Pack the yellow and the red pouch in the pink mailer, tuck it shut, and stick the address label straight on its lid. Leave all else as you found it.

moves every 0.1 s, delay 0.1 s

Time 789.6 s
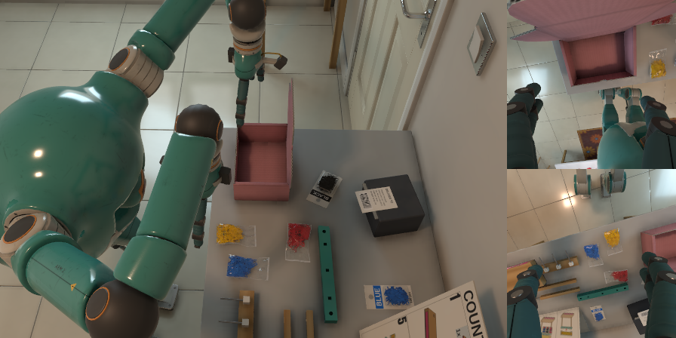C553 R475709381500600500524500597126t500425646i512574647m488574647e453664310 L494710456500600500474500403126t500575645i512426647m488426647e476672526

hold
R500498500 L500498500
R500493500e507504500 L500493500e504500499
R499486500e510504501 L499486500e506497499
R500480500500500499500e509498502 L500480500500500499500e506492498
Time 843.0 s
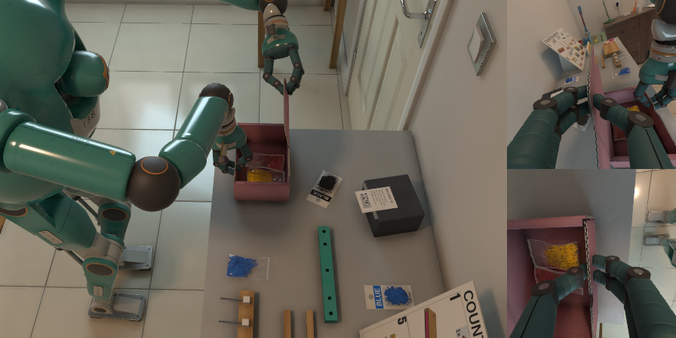C553 R485755441514599499401514503000t500493645i512507646m488507646e454678372 L516711464513530406410543502000t500508645i512492647m488496646e444695555

L493508500500500471500
L494510501500500471500i500524488m500514493
L495511501500500471500
L496512501500500472500
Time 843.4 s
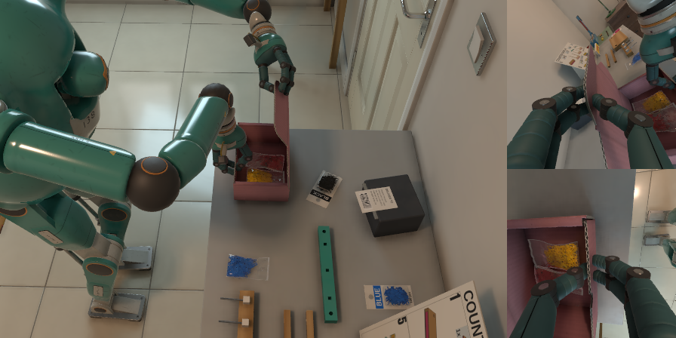C553 R484755441514599499401514503000t500493645i512507646m488507646e454678372 L513712464524521405436577501000t500508644i512491648m488496646e436704559

L497513501500500471500
L497514501501500471500
L498514501501500471500e484528487
L499513501500500472500e486527483
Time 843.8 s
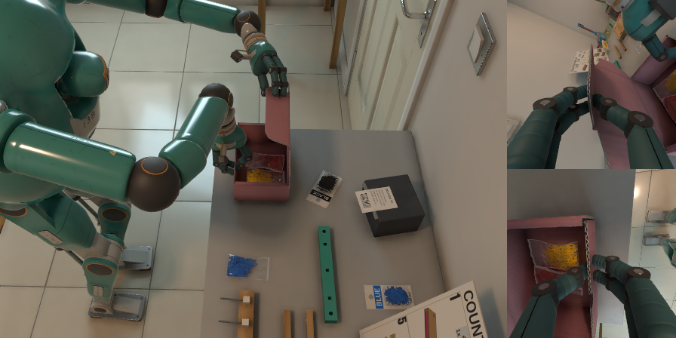C553 R484755441514599499401514503000t500493645i512507646m488507646e454678372 L511716464531509405473596500000t500507644i512492647m488495646e429716557

L501513500500500472500e487526478
L501513500500500471500e489524475
L502513500500500471500e493521473
L503513500499500472500e496517473
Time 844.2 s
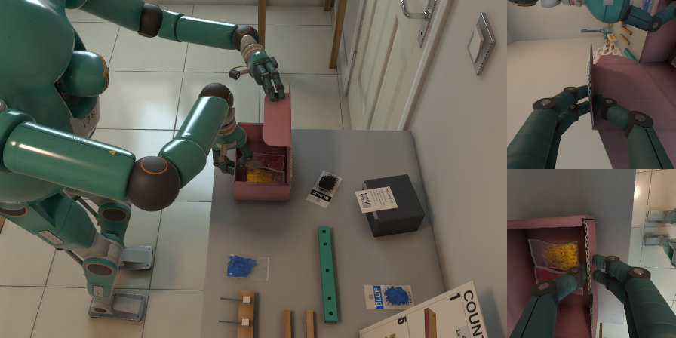C553 R485755441514599499401514503000t500493645i512507646m488507646e454678372 L511719464532495405516599500000t500508644i512492647m488494646e423727548

L503512500499500474500
L503510500500500477500
L503508500500500483500
L502506500500500489500
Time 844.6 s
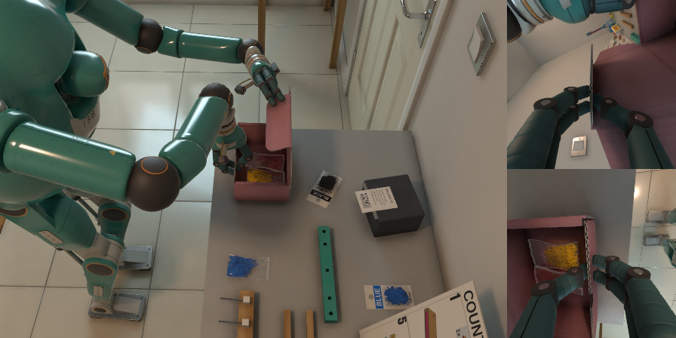C553 R485755441514599499401514503000t500493645i512507646m488507646e454678372 L512722464528482405550586499000t500508644i512493647m488494646e423732538

hold
L501503500501500499500
hold
hold
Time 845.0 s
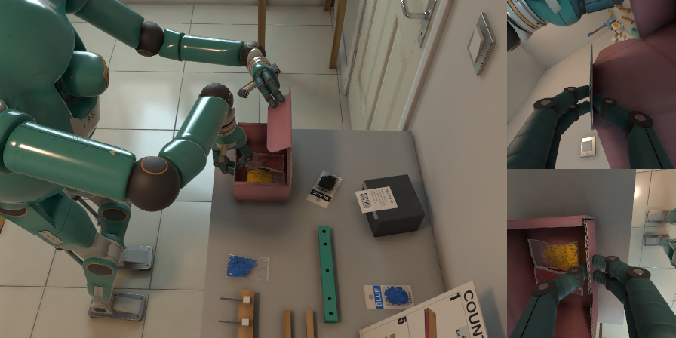C553 R485755441514599499401514503000t500493645i512507646m488507646e454678372 L513723464526481406557582499000t500508644i512493647m488494646e424733535

L500502500500500504500t500485492i500517492m500513494
L499501500500500509500t500495498i500506498m500504499
L498499500501500515500t500501500i500499500m500499500
L497497500501500520500t500502500i500498500m500498500
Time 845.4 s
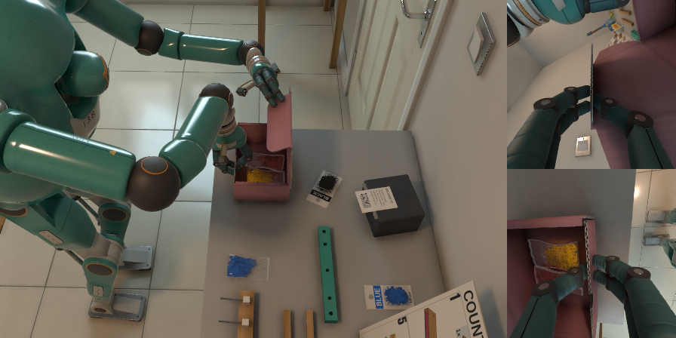C553 R485755441514599499401514503000t500493645i512507646m488507646e454678372 L512723464528483406550587499000t500509645i512492647m488493647e423733536

L497495500501500525500t500503499i500497499m500497499
Rt500517491i500487494m500488495 L498494500500501527500t500504499i500497499m500497499e502486526
Rt500506497i500495498m500496498 L499493500500500528500t500512500i500488499m500487499
Rt500499500i500501500m500501500 L499493500501500528500t500513501i500484498m500482499
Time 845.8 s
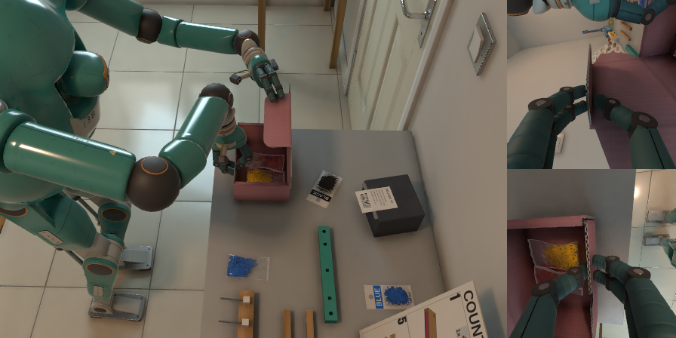C553 R485755441514599499401514503000t500493645i512508646m488507646e454678372 L511720465532495405516599500007t500512644i512487647m488489647e422729545

Rt500498500i500502500m500502500 L500492501501500526500i500485498
R500499500t500497500i500503500m500503500 L500492503500500524500t500506501i500492499m500494500
R499495500t500496500i500504500m500504500 L498493508500500519500i500500501m500500501
R498490499t500488500i500511500m500512500 L496495513501501513500i500503501
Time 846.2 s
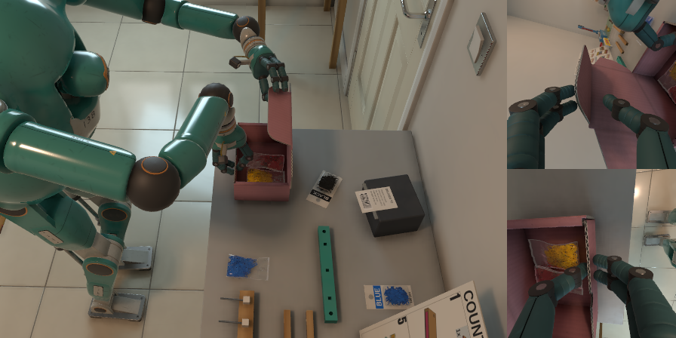C553 R484755441514599499401514503004t500489645i512510647m488510646e454678372 L511717466532507405479598501034t500524645i512472646m488474646e426720555

R498482496501500500500t500486500i500513500m500513500 L495496518502502505500i500504501
R497475492503501500500 L496497520503503498500m500501500
R497470481506501500500 L499498519506507490500
R497468469509502501500 L503498516509511484500e510489501
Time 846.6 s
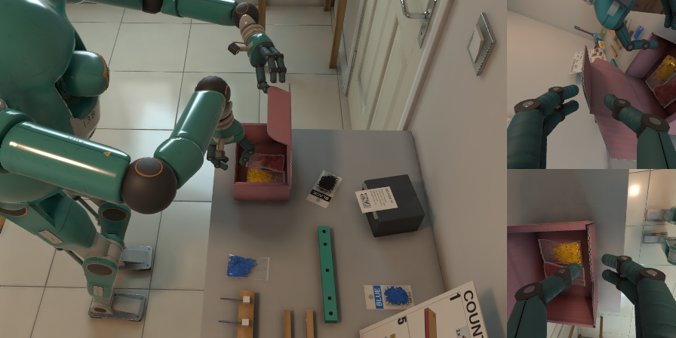C553 R483746439515599502401514504029t500476645i512522647m488522646e453674368 L509716473528513405475597505032t500525646i512476647m488475647e425716561

R498468457513503502500 L506499512513514480500
R499468451515503502500 L508499510515515477500
R505468453516503501500 L509499509515516475500
R514469460516503501500 L509500510515517475500
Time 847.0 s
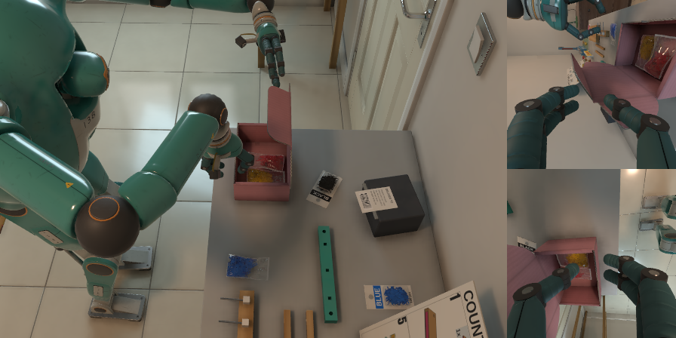C553 R483731420514597521401512510032t500475645i512524647m488524646e441667346 L512715479514525404509596526032t500525646i512476647m488475647e432710559

R527471470516503502500e478492478 L509500510516517475500
R539472479516503502500e492497492 L509499509516516475500
R547476487516504501500e504505504 L509499510516516475500
R549484493515504501500e512512512 L508500510516516476500
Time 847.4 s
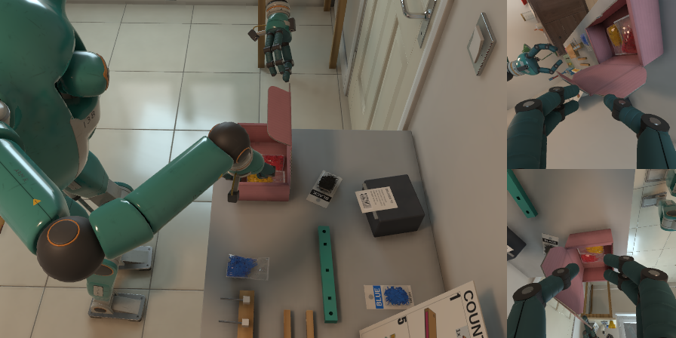C553 R496719409513589543402506517032t500475645i512524647m488524646e431664335 L515716483504543410551577539032t500525646i512476647m488476647e440702555

R546493498514503500500e516515517 L508497509516516475500
R538505502513502501500e516519518 L507501508516516476500
R526510504510502500500e511516514 L506501506515516476500
R514510504506502500500e505511508 L505502503515516476500
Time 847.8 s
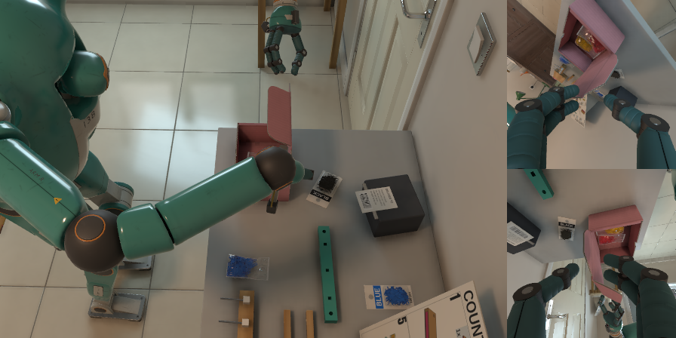C553 R514717409514579560402500522032t500475645i512524647m488524646e438670341 L518716487503562422583543537032t500525646i512476647m488476647e445694553

R505506502 L503503499514515477500
R501503501 L501506496513514480500
L501504496510510485500
L501503497506506490500
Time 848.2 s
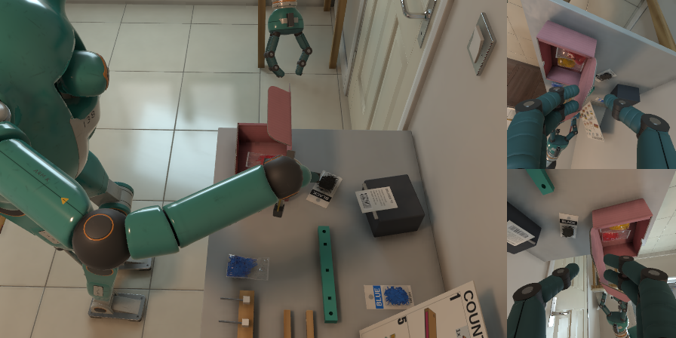C553 R517719410515577562403500523032t500475645i512524647m488524646e439673344 L520718486510575435597507522032t500525646i512476647m488476647e447690554

L500502498503503495500
hold
L500500500
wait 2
R500502501 L500502498
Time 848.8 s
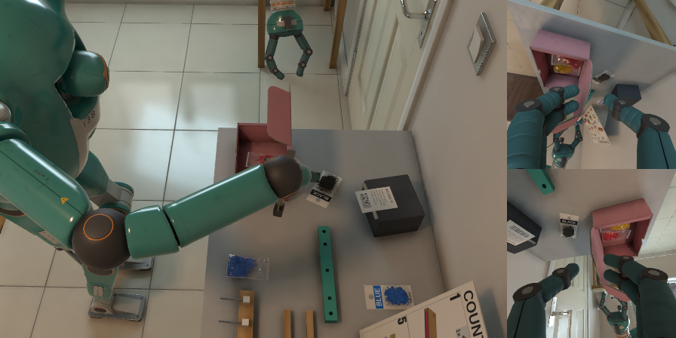C553 R517719410515577562403500523032t500475645i512524647m488524646e439673343 L520718486512577437598500519032t500525646i512476647m488476647e446690554

R500503502500500499500 L500504496
R500506505 L500507494500500499500
R500508507500500499500 L500509492
R500510509500501499500 L500511489499501499500
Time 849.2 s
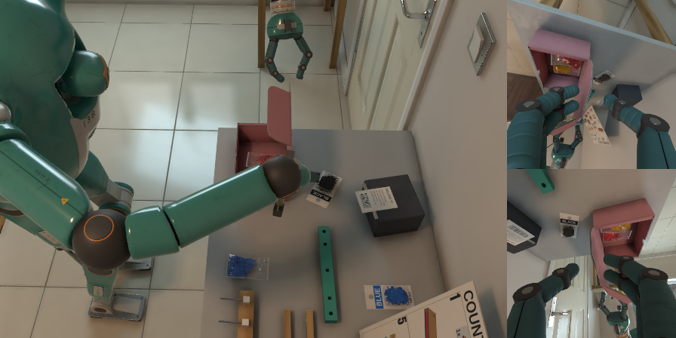C553 R517720411516577562403501523032t500475645i512524647m488524646e439674344 L520720484513577437598499519032t500525646i512476647m488476647e446691553

R500511509500501498500t500504500i500496500m500496500 L500513488499501499500t500495500i500505500m500505500
R500511508t500505500i500495500 L500513489
R500509507500500499500i500495500m500496500 L500510491500500499500t500495500i500505500m500505500
R501506505t500505500i500495500m500496500 L500506494t500495500i500506500m500505500
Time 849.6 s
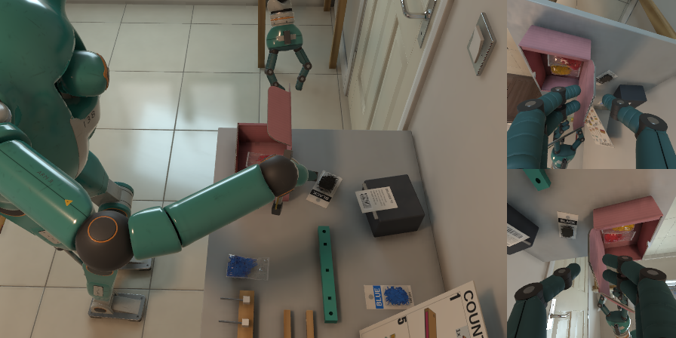C553 R517724415518576562403503524027t500478645i512521647m488521646e440676344 L520725480513576436598498518026t500522646i512479647m488479647e447694551

R500504503t500505500i500495500m500496500 L500504496500500499500t500495500i500505500m500505500
Rt500505500i500495500m500496500 Lt500495500i500506500m500505500
Rt500505500i500495500m500496500 L500501499t500495500i500506500m500505500
Rt500505500i500495500m500496500 Lt500495500i500506500m500505500
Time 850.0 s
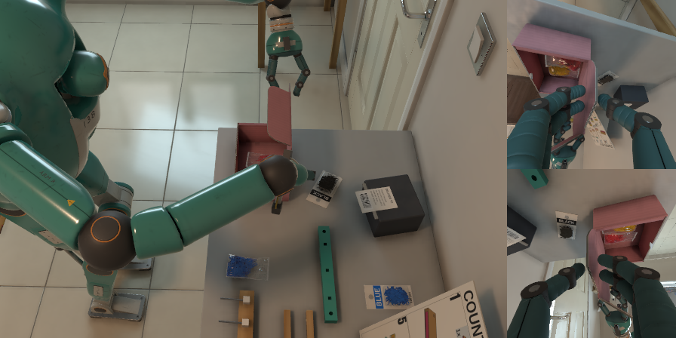C553 R517726416518576562403503524016t500483645i512516647m488517646e440677345 L520727478514576436598497518014t500516646i512485647m488484647e447695550

Rt500505500i500495500m500496500 L500500500t500495500i500506500m500505500
Rt500505500i500495500m500496500 Lt500495500i500506500m500506500
R500500501500501500500t500505500i500495500m500495500 L500500500500499500500t500495500i500506500m500506500
R498500501500504500500t500505500i500495500 L498500500500496500500t500499499i500501499m500501499
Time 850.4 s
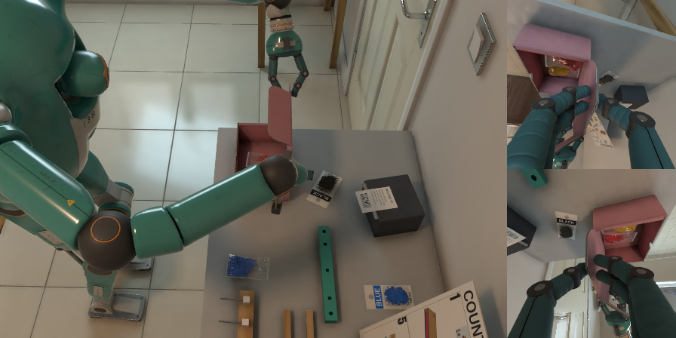C553 R517726416518576562403503524005t500489645i512510647m488513646e440677345 L520727478514576436598497518003t500510646i512492647m488489647e447696550

R496500501501508499500t500499500i500495500m500498500 L496500500500492500500t500494496i500504497m500505497e494500511
R494501501501512499500t500505497i500496498m500496498 L493500499500488500500t500488493i500508495m500509495
R492501502500516500500t500512494i500492496m500492496 L491500498499484500500t500484492i500511495m500513494
R491501503500519500500t500517491i500491494m500489495 L491500497499482500500i500510496
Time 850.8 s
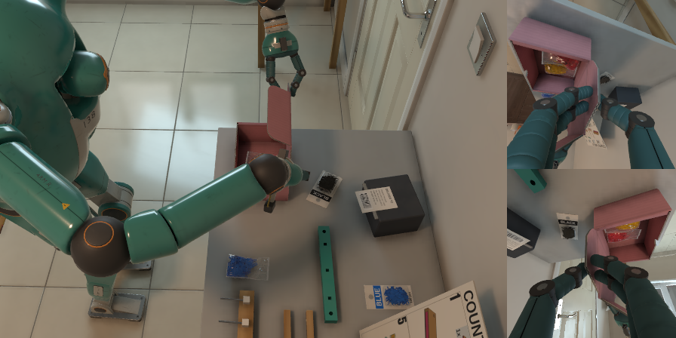C553 R516726417525576560406504535001t500490646i512506647m488510647e437676342 L519727478521576439596497528000t500509645i512494646m488490646e444696554

R491500505501519500500i500491495e492485490 L491501496499481500500i500509496
R491500506501520500500t500516492m500489496 L491500494499480500500
R491500508501521500500 L491500493499479500500
R491500510502522500500 L491501491499478500500
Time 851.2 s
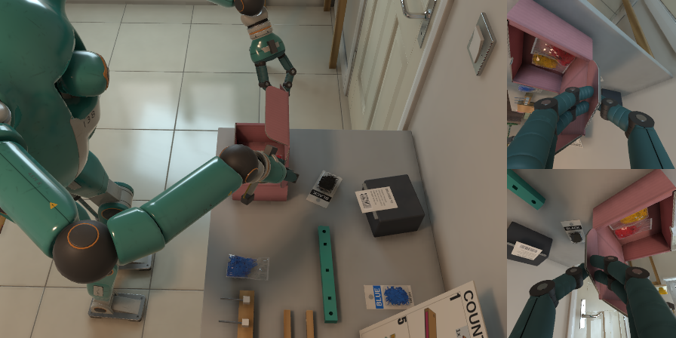C553 R512727417541576551420504560000t500492645i512505646m488510646e434671337 L515727477537575446584497554000t500509645i512495645m488491646e440698559

R493500511502523500500 L492501489499477500500
R495500512501524500500 L493500487499476500500
R495500513501526499500 L493500487499474500500m500509496
R496499514501527499500 L494499487499473500500
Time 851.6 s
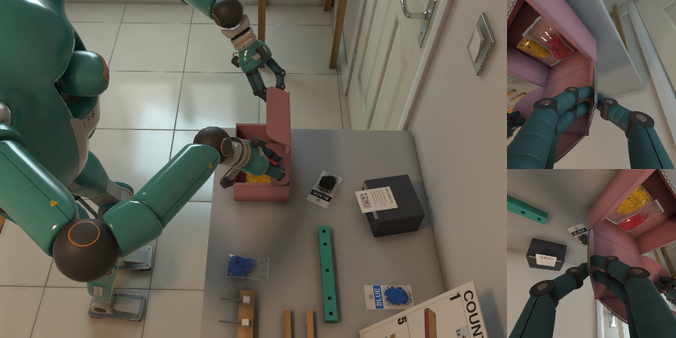C553 R509727421556575535444502583000t500492645i512506646m488508646e435671338 L512728474553575461561498579000t500509645i512495646m488493646e439701557

R497499514501527499500i500489496m500493497 L496499486499473500500
R499499514501528499500 L497499486499473500500
R499499514502527499500i500487495 L497500486499474499500
R498500513502524498500 L496501487499476498500
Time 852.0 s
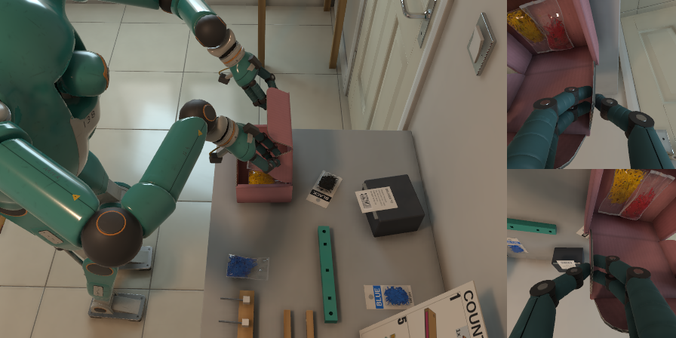C553 R508727425566574512482501598000t500492645i512508647m488507645e442678348 L510728470565575483525500597000t500509645i512494646m488493646e444706545

R496502511501520495500 L495502489499480496500
R493504508500513492500 L492504492500487492500
R490506506499507489500 L489506495500493488500
R487509504499503486500 L487509497500497486500
